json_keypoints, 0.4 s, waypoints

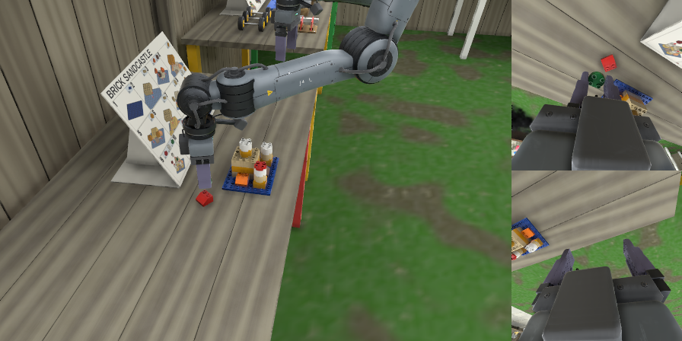R 390 38 230, 0 0 -100, 0 -100 0, 94. L 419 532 100, 1 1 -100, 50 -87 0, 31. Base. Camera 54 1123 660, 29 -73 -62, -93 -37 0
{"right": {"points": [390.6, 38.1, 349.8, 390.5, 95.1, 229.8, 390.5, -18.9, 229.8]}, "left": {"points": [417.7, 530.8, 220.3, 431.4, 509.6, 100.3, 406.2, 553.6, 100.4]}, "base": [0.0, 0.0, 0.000]}

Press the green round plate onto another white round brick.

{"right": {"points": [390.4, 37.8, 349.7, 390.4, 94.8, 229.7, 390.4, -19.2, 229.7]}, "left": {"points": [387.0, 429.3, 253.2, 397.3, 412.0, 133.2, 376.9, 447.5, 133.3]}, "base": [-0.3, -1.0, 0.000]}
